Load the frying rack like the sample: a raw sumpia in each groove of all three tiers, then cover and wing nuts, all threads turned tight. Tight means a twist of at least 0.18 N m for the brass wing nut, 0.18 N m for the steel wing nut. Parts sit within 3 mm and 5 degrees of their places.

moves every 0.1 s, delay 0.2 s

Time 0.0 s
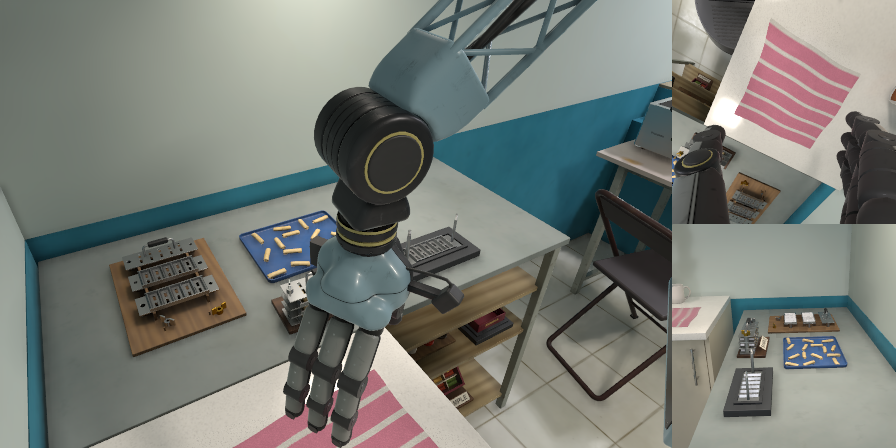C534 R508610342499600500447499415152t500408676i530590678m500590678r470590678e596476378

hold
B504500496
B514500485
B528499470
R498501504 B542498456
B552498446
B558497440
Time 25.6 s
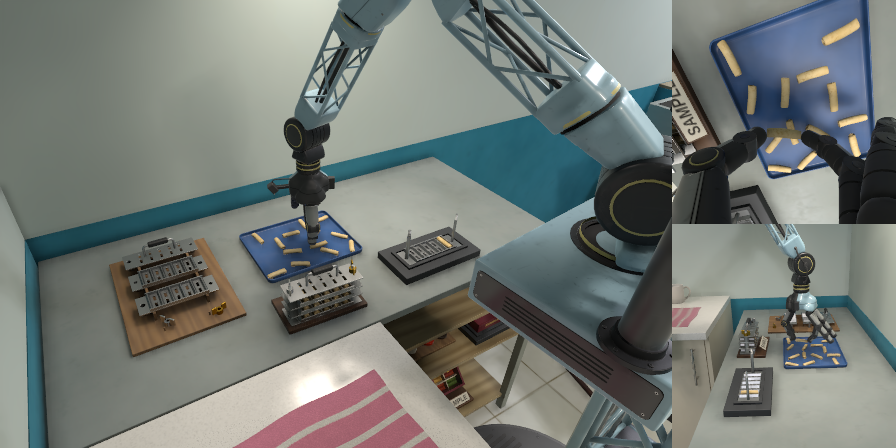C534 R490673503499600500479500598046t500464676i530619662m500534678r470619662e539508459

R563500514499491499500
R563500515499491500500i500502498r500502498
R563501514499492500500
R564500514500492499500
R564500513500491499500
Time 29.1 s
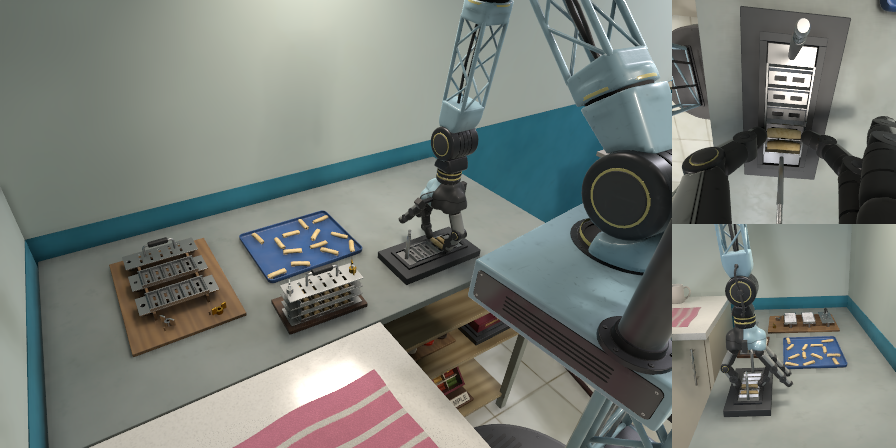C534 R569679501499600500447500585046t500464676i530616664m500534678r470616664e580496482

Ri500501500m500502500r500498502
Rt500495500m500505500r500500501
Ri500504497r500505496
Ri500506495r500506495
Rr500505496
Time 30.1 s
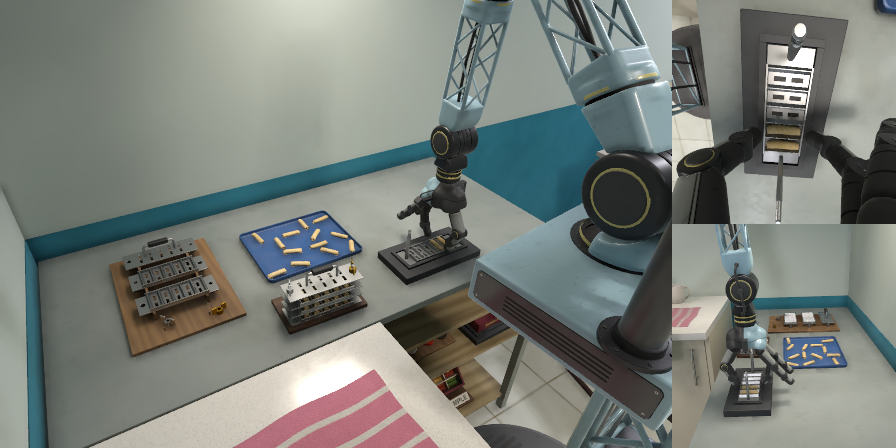C534 R568677501499600500447500585057t500459676i530622659m500539678r470619662e581494479

R482491527
R477497527500498499500i500501499r500504496
R472500520500495499500
R465501509500491500500
R458501499500486501500r500504496
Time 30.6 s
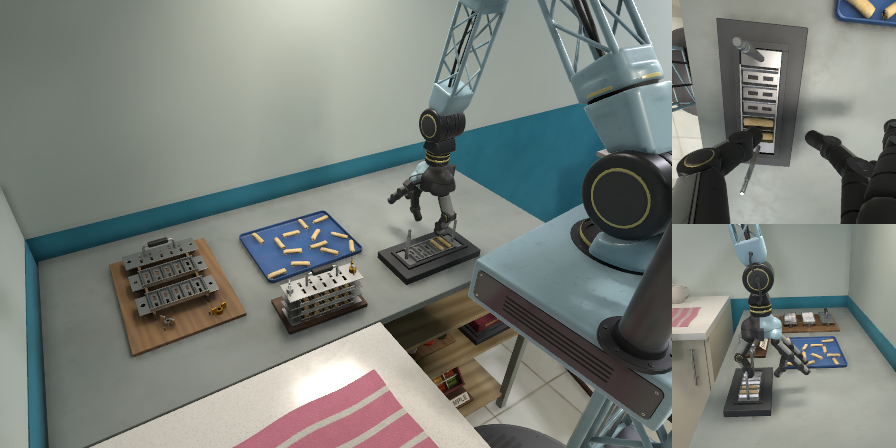C534 R560671512500600500445500584057t500459676i530625657m500539678r470622659e579494478

R453502491501483500500
R450502484501481500500
R447501480500480500500
R448501479500480501500
R449502480500480501500
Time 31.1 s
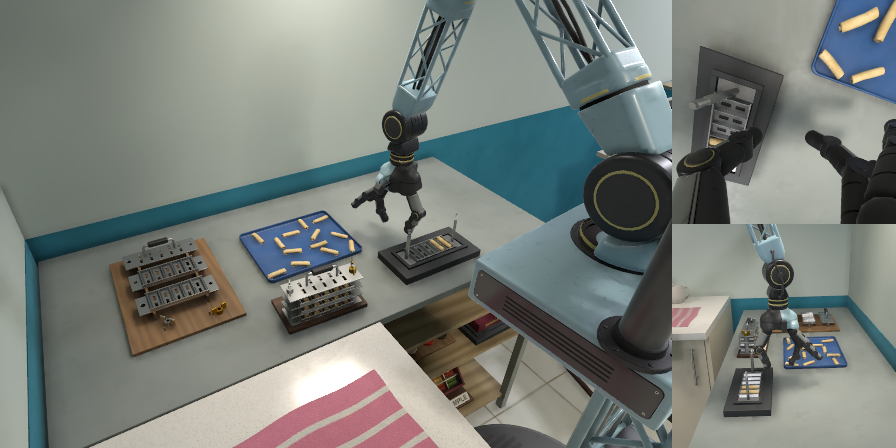C534 R535672509500600500424500564057t500459676i530625657m500539678r470622660e566498474

R448502480500480500500
R448501480500479500500
R448501479500479501500
R450502480500480501500
R451502482500482500500e481513497
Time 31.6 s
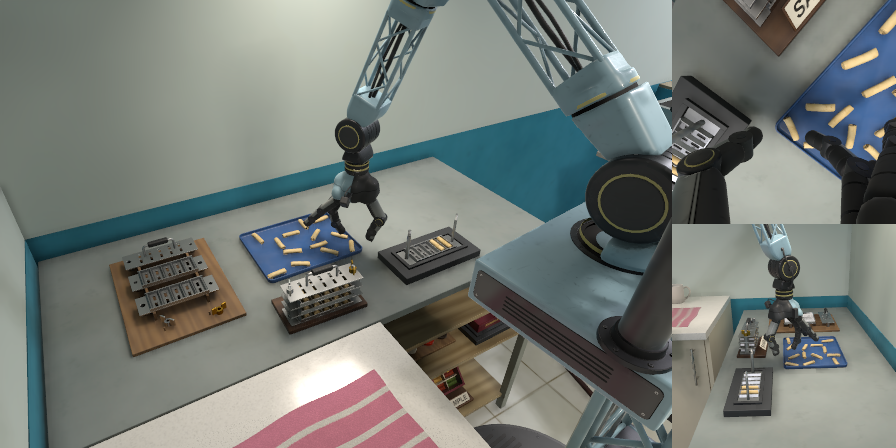C534 R504673497500600500404500527057t500459676i530625657m500539678r470622660e553503469

R456502483500483500500e483513498
R461502485500485501500
R468504487500487501500
R473506489500489501500
R480509492500492501500
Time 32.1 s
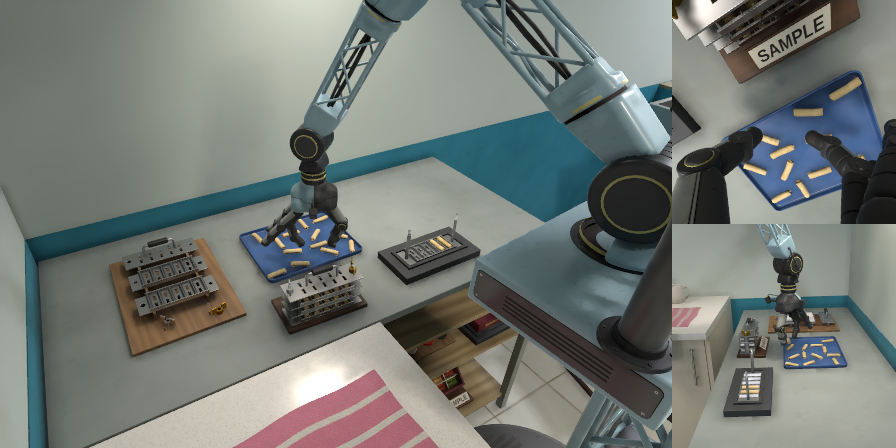C534 R483674488501600500400501499057t500459676i530625657m500539678r470622660e543510467

R487510495500495500500
R492509497
R497508498500499500500
R500505500
R501502501500500501500
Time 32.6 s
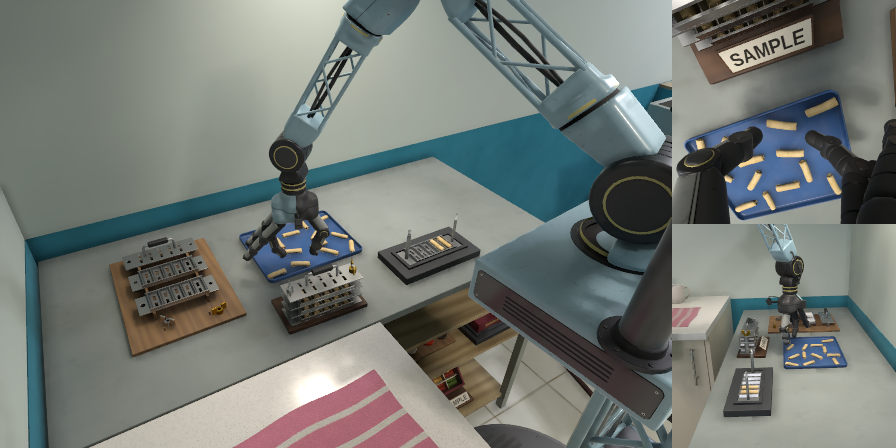C534 R475679485501600500401501488057t500459676i530625657m500539678r470622660e538515467

hold
R500500500
hold
hold
hold
R501502501500498500500
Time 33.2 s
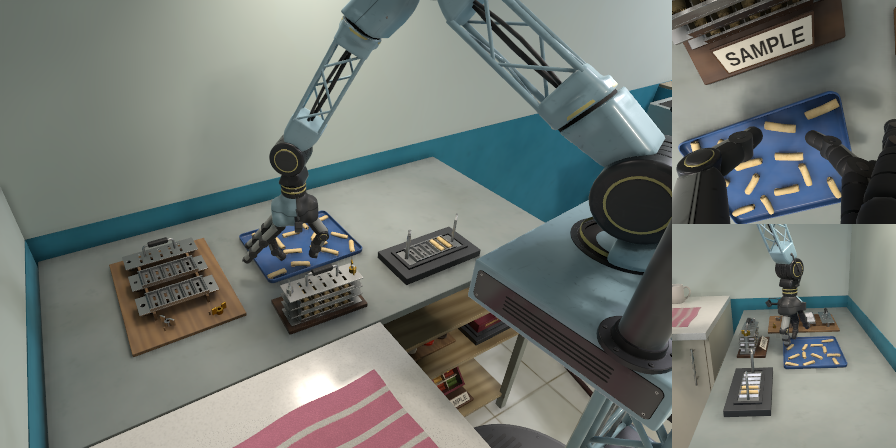C534 R475680485500600500401500488057t500459676i530625657m500539678r470622660e538516467

R502506502500496500500
R502510502500496500500
R502512501500497500500
R501510500
R500506500
hold
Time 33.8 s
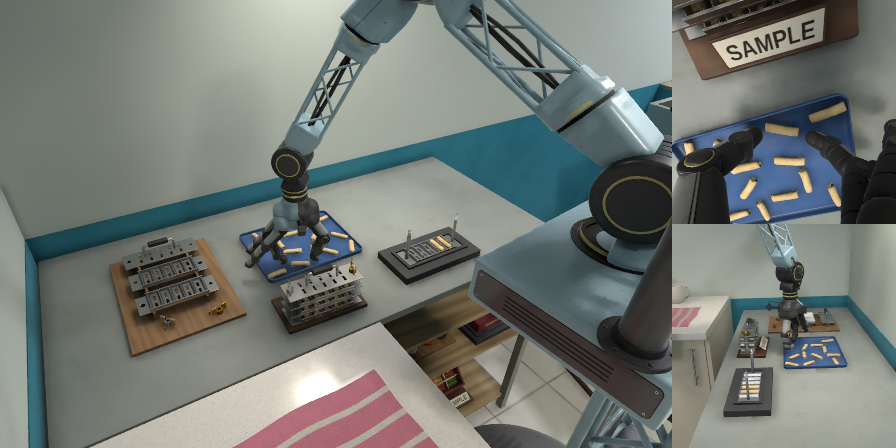C534 R476684486500600500402500483057t500459676i530625657m500539678r470622660e537519469

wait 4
Rt500504500m500496500r500503497
R500501500t500505500m500495500
Rt500505500m500495500
Rt500505500m500495500
Rt500505500m500495500
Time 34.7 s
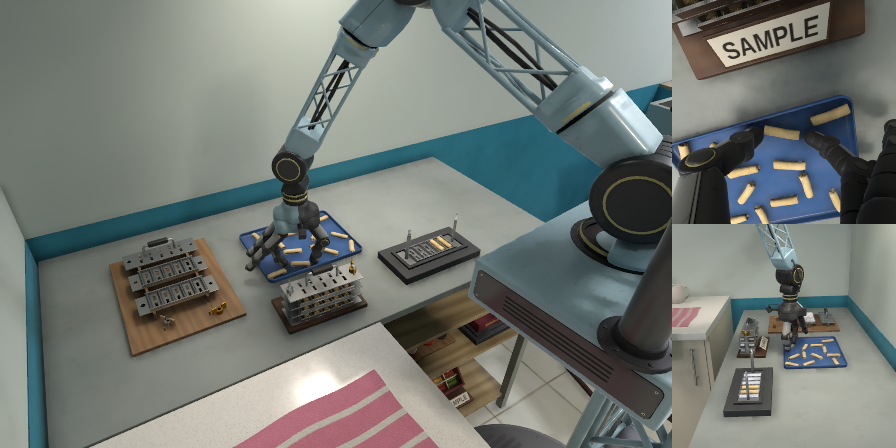C534 R476685486500600500402500483051t500462676i530625657m500536678r470621660e536519469

Rt500501500i500498502m500498500r500502498
R501497500i500496503m500498499
R501492500i500495504r500501499
R503483500500501500500t500502499m500497499
R507475501500502500500i500498502m500498500
R516470502500505500500r500502498
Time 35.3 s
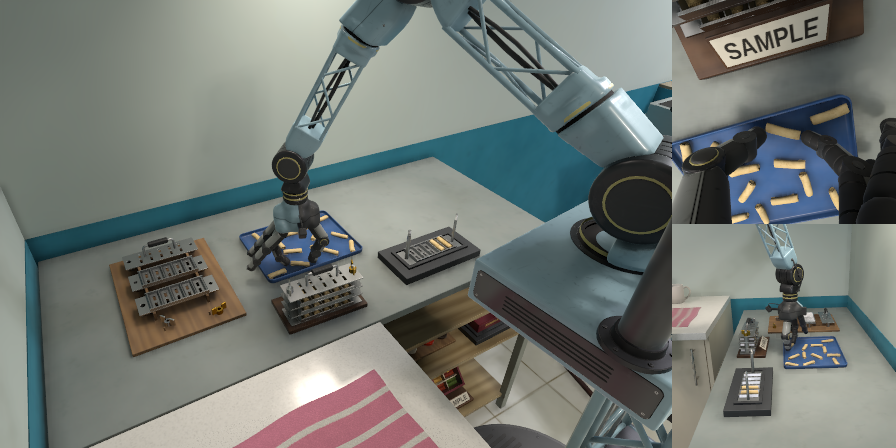C534 R476683486500600500402500483045t500464676i530620660m500533678r470619662e538517469

R520476503500507500500t500502500i500505496r500506495
R513488502t500501500i500503497m500499500r500505495
R504498501499502499500t500499500i500504496m500501500r500506494
Rt500500501i500502498m500499500r500504496
Rt500501500i500499501r500503497
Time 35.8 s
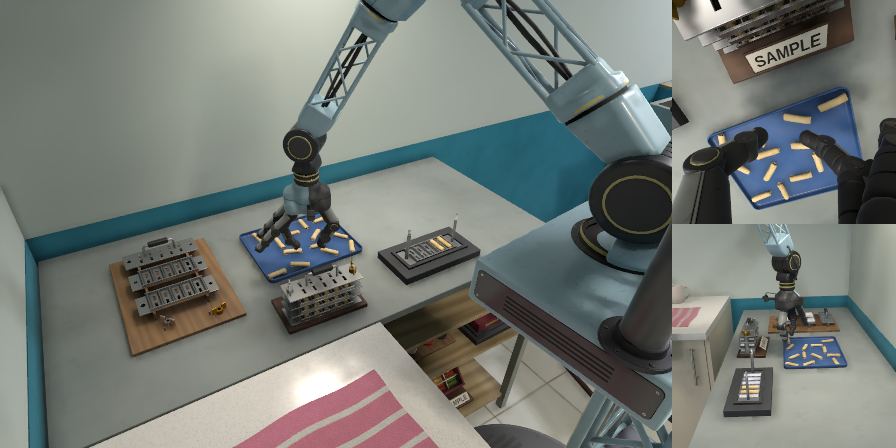C534 R483672487500600500400500490041t500467675i530622659m500531678r470620661e545508467

Rt500501500i500497503r500503498
R499500500500501501500t500499500i500498502m500501500
R496499499t500496500i500501500m500505500r500505496
R492500498500502503500t500492500i500503498m500508500
R487502497500504505500i500502498m500508500r500502498
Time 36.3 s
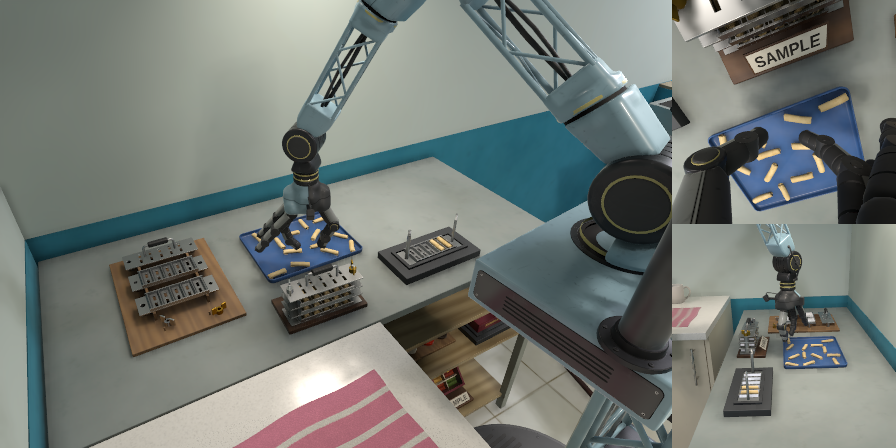C534 R482673487500600500400500492041t500466676i530622660m500531678r470621660e545508467

R486505497500505505500r500502498
R486506497500505505500
R489507497500503504500
R493508498500502503500
R497507499500501502500
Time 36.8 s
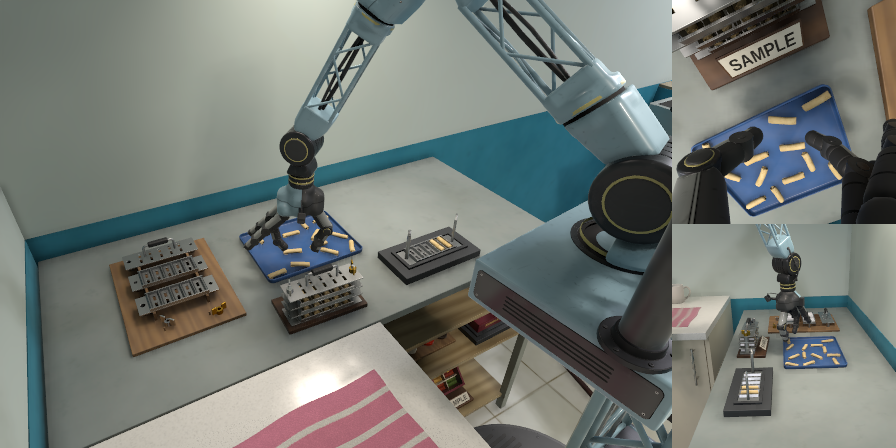C534 R475674485492600500400492499057t500459676i530624657m500539678r470622659e543510467

R499505500r500503497
hold
hold
hold
hold
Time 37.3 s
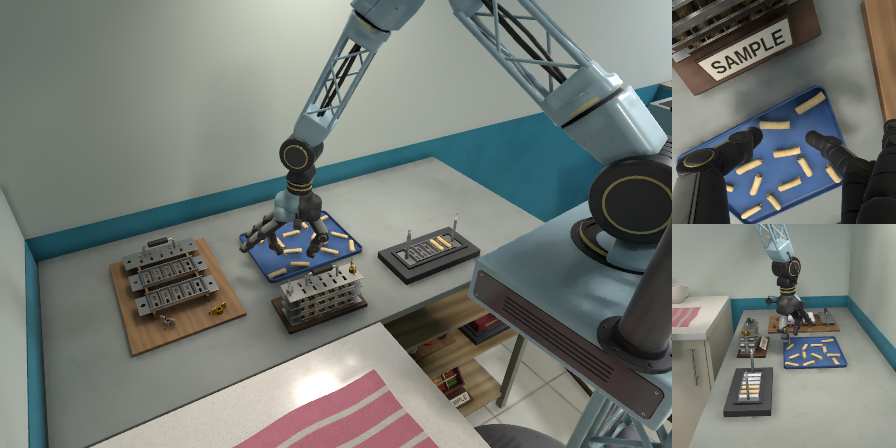C534 R474677485490599500401490500057t500459676i530624657m500540678r470622659e541512467

hold
R500501500500500502500
R500502500500500503500
R501502500500500505500
R501503500500500507500
R501505500500500506500
R501507500500500504500
R500506500
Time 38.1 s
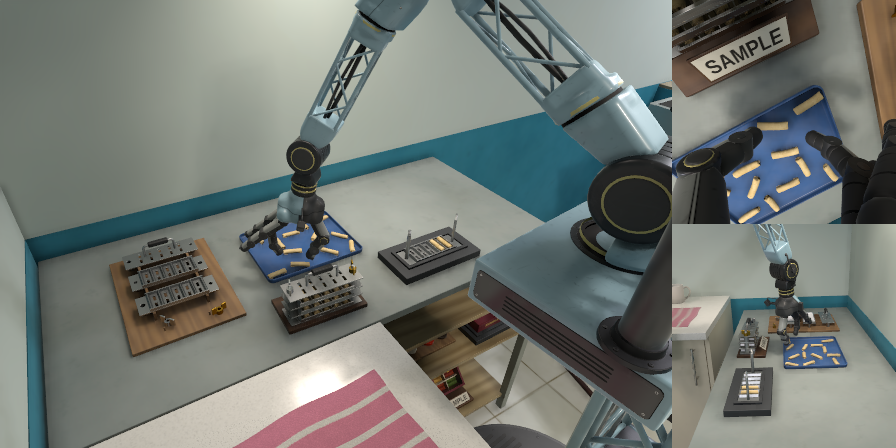C534 R474678485481598500402481500057t500459676i530624657m500540678r470622659e544512470

R500504500
R500502501
hold
R497500500
R494500500
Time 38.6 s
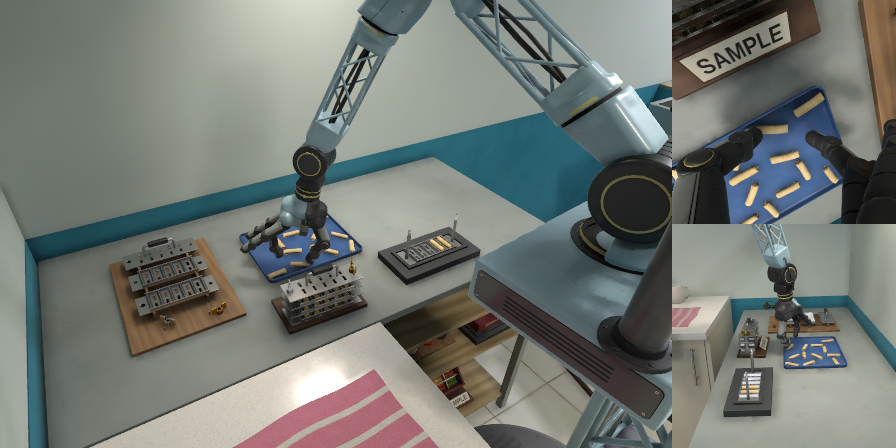C534 R474681485479598500402479500057t500459676i530624657m500540678r470622659e543513471

R491500500
R489500500
R489500499
R490500500
R493500500
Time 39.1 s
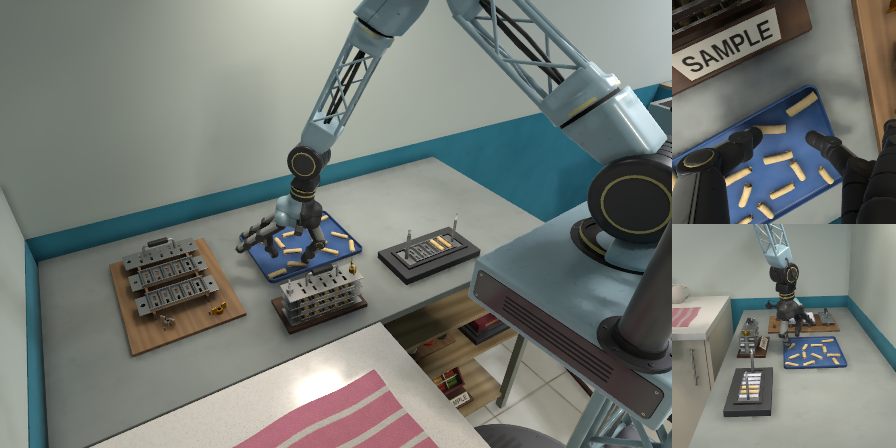C534 R469681485479598500402479500057t500459676i530624657m500540678r470622659e541515470

hold
R500500500500500499500
R501500500500500497500
R502501500500500495500
R503502500500500494500
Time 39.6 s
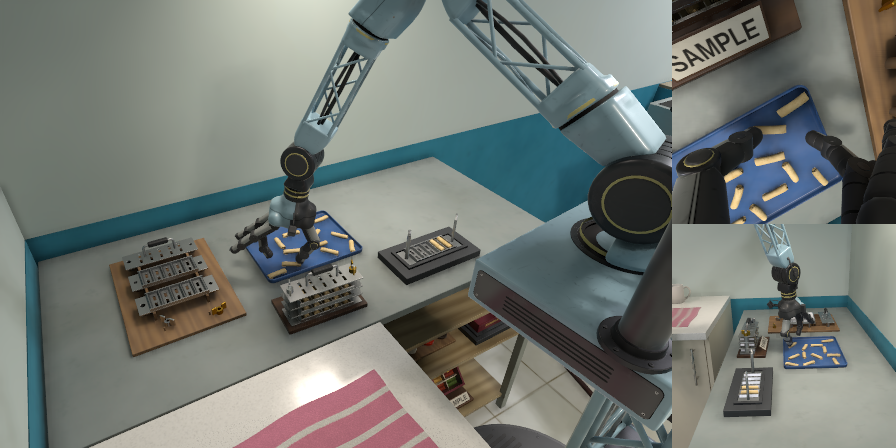C534 R467681485480598500402480500057t500459676i530624657m500540678r470622659e540516470

R504503500500500493500
R504503500500500492500
R504502500500500492500
R504502500500500493500
R503503500500500495500r500504496
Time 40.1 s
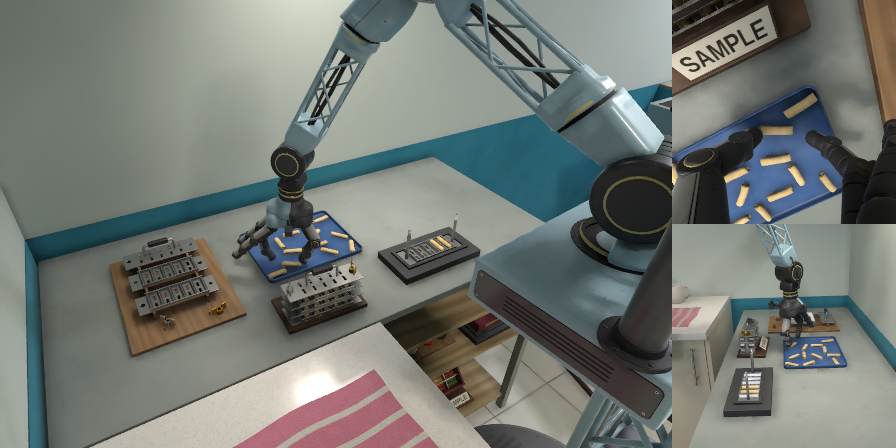C534 R469682485493600500400493500057t500459676i530624657m500540678r470622659e536518467

R502506500500500496500
R501506500
R501505500
hold
R500501500
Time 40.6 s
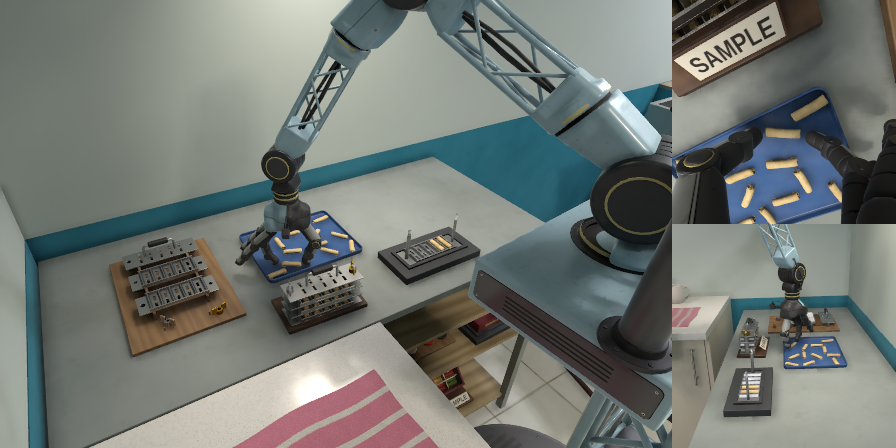C534 R470685485500600500400500500057t500459676i530624657m500540678r470622659e533521466

hold
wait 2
Rt500503500m500497500r500502498
Rt500505500m500496500
Rm500496500
Rt500505500m500496500r500503497
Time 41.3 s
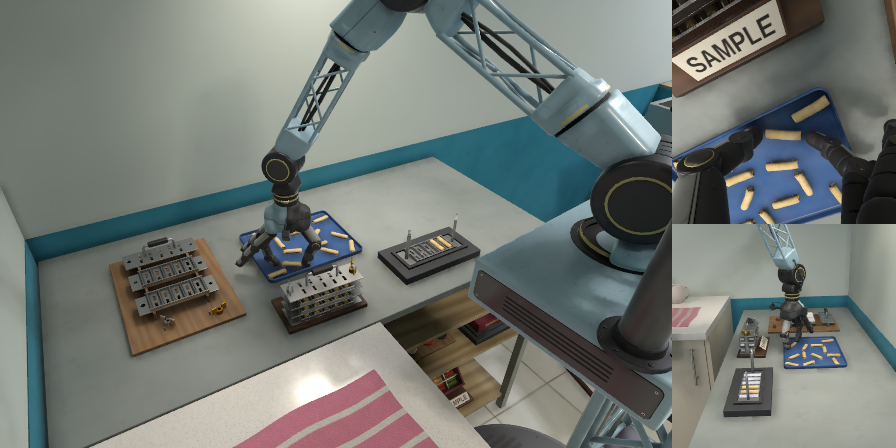C534 R470685485500600500400500500053t500461676i530624657m500538678r470621660e533521466

Rt500505500m500496500
Rm500496500
Rt500501500i500499501m500499500r500503497
Ri500497503r500502498
R500497500i500496504
R500491500t500501500m500497500r500502498
R503483500500501500500i500499501
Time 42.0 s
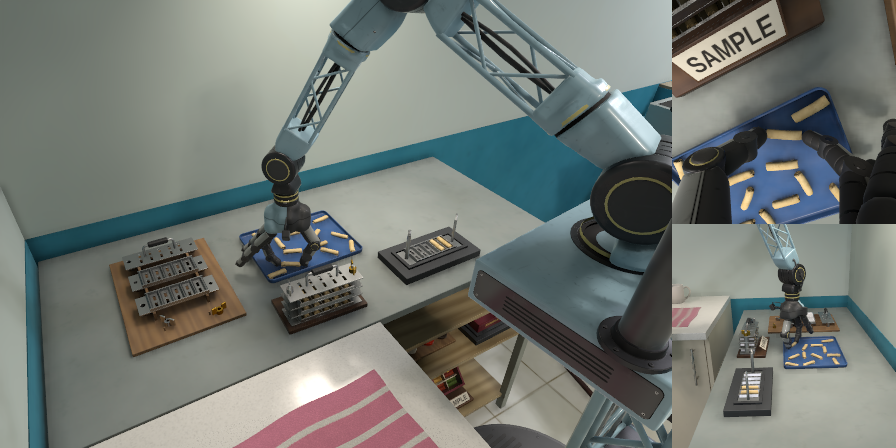C534 R471685485500600500400500500047t500465676i530623658m500535678r470619662e533521466

R508475501500503500500
R518470503500506500500r500503497
R530470504500509500500
R541474506500513500500t500502499
R550478507500516500500
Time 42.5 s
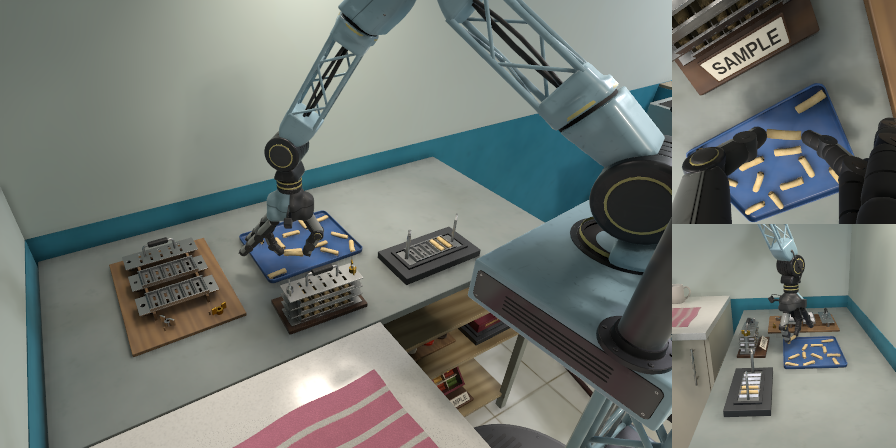C534 R476674486500600500400500506046t500465676i530621660m500534678r470617664e541509463

R555480508500518499500
R557481508499518499500
R557482508499518499500t500501500
R556483508500518500500
R556482508500518500500
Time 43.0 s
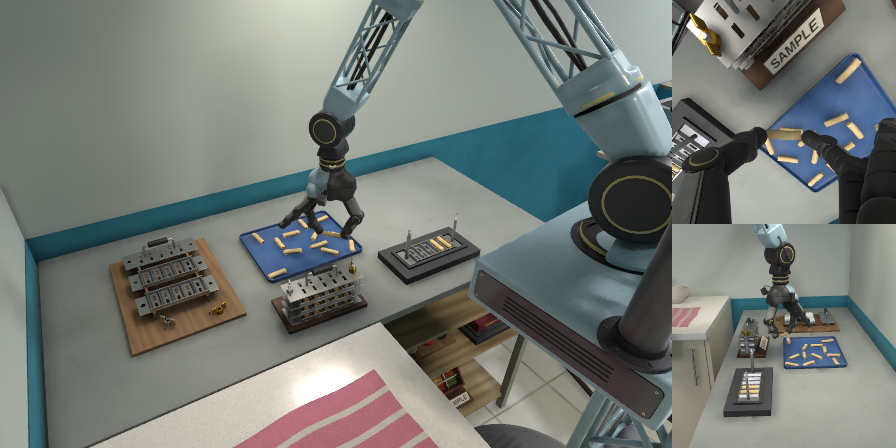C534 R504662490499600500407499536046t500465675i530621660m500534678r470615665e558493461

R556482508500518499500
R557482508499518499500
R556482508499518499500
R555483508500517499500
R552485507500516499500
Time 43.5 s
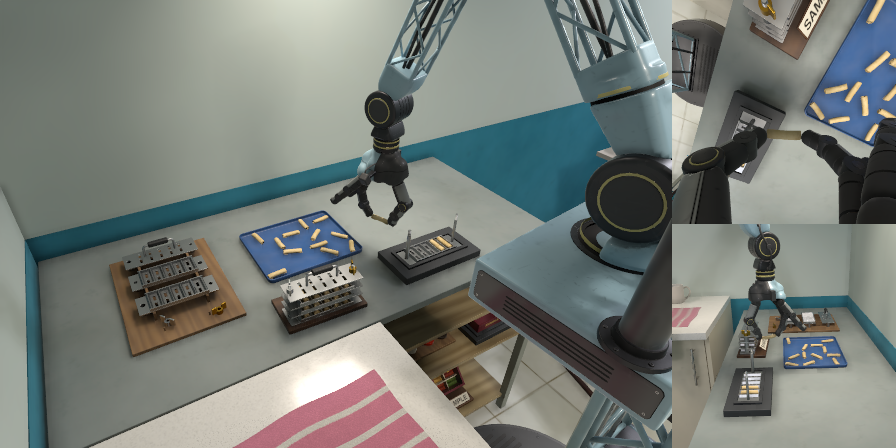C534 R534653494499600500424499565046t500465676i530621660m500534678r470615665e577481457

R545492506500515499500
R537501505500512499500
R528514504499509499500
R521526503499507499500
R513536502500504500500
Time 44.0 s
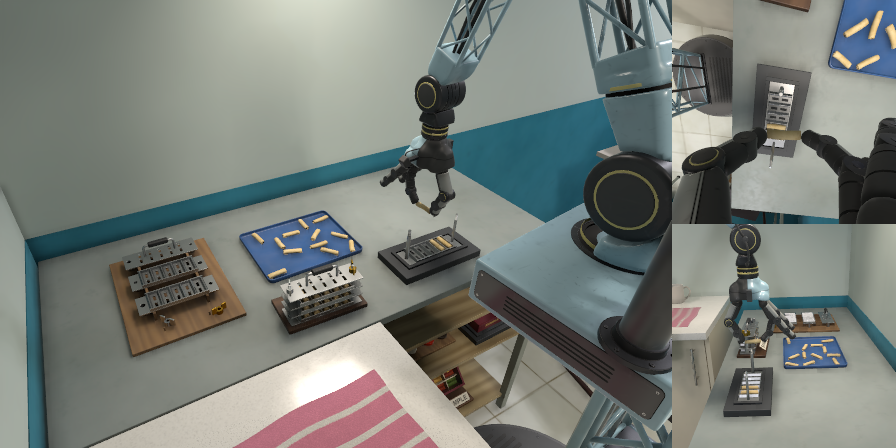C534 R558649497499600500444499583046t500465676i530621660m500534678r470615665e587477456

R506541501
R502540500
R500536500
R500529500
R500522500
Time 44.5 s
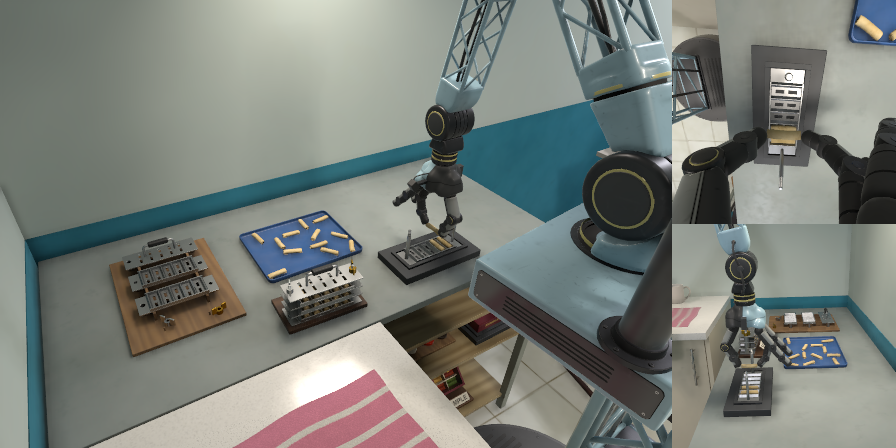C534 R563669498499600500449500586046t500465676i530621660m500534678r470615665e579490473

R500515500
R500510500
R500506499
hold
hold
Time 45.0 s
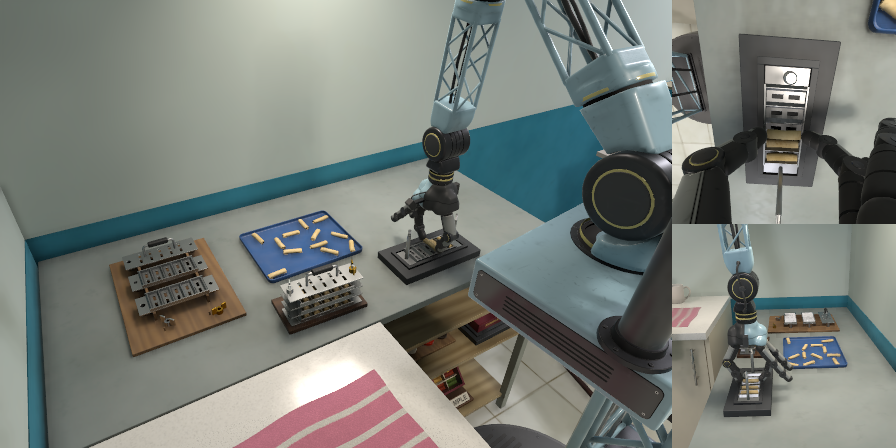C534 R563679498499600500449500586046t500465676i530621660m500534678r470615665e575496479

hold
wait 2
R501499500500501499500
hold
R500499499
hold
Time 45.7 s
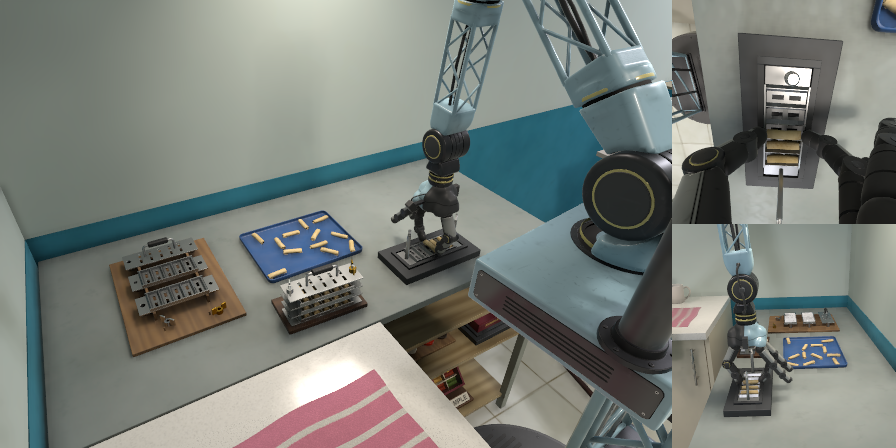C534 R563679498500600500449500586046t500465676i530621660m500534678r470615665e575496478

hold
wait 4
Rt500501500m500499500r500503498
Rt500499500m500499500r500501500
Rm500501500
hold
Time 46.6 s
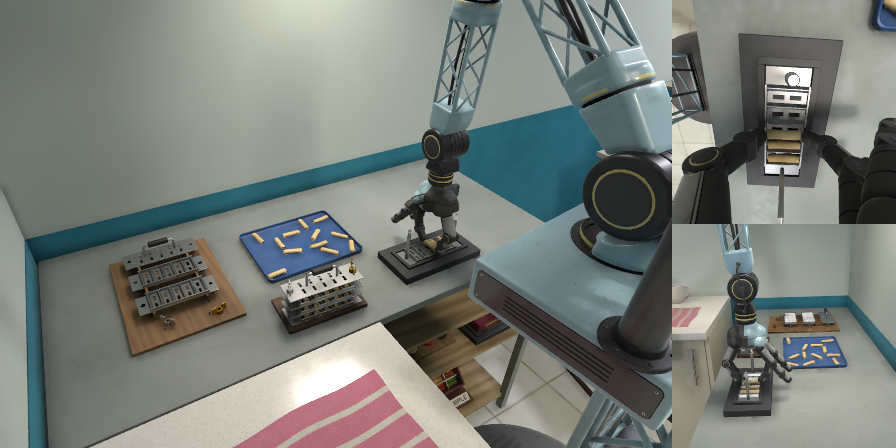C534 R563679498500600500450500586046t500465676i530621660m500534678r470616664e574496478

Rt500499500m500502500
Rt500498500m500502500
Rt500495500m500505500
Rt500495500i500502498m500504500r500505496
Ri500503498r500507494
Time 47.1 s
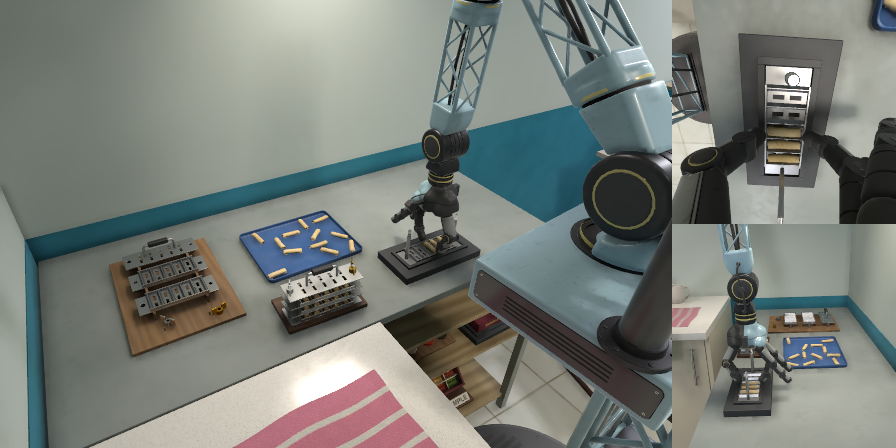C534 R563679498500600500450500586053t500462676i530621660m500538678r470615665e574496478

Ri500503497r500506495
R499498501r500505495
R497493504r500505496
R493491511r500505496
R488493521
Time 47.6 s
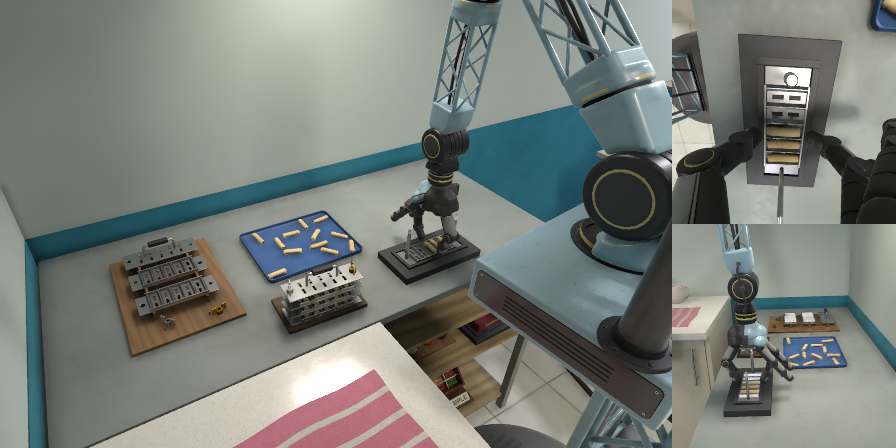C534 R563677498500600500450500586057t500459676i530624657m500540678r470620661e575495477

R480497529500501500500
R474499532500503500500
R465501528500507500500
R455501521501513500500
R447501514501517500500
